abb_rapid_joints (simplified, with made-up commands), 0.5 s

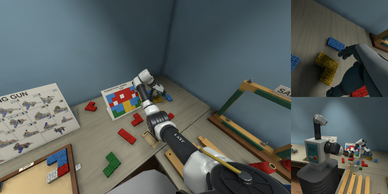R joints 57 6 51 -34 -106 91, 594 -395 74, 0 1 -100, -25 -97 -1, 89, tips 14 -6 124, 24 98 126, 7 99 126, -10 40 66, -21 39 60. Torso joints 258. Base. Head -26 38. Camera 124 -41 600, 64 -34 -69, -43 -90 5
MoveAbsJ [57.1,6.2,51.4,-33.7,-106.0,90.8], v10, fine, tool0;
g_MoveTo 89.3;
Set_thumb [14.4,-5.7,124.2];
Set_index [23.9,98.2,125.6];
Set_middle [6.7,99.0,125.6];
Set_ring [-9.8,40.2,65.9];
Set_little [-21.2,38.5,59.8];
Set_torso [258.4];
Set_base [0.0,0.0,0.0];
Set_head [-25.8,37.7];

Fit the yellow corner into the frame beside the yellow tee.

MoveAbsJ [56.2,7.0,49.7,-32.6,-103.8,92.1], v40, fine, tool0;
Set_thumb [14.5,-5.6,124.3];
Set_index [23.9,98.4,125.5];
Set_middle [6.6,99.2,125.6];
Set_little [-21.0,38.6,60.0];
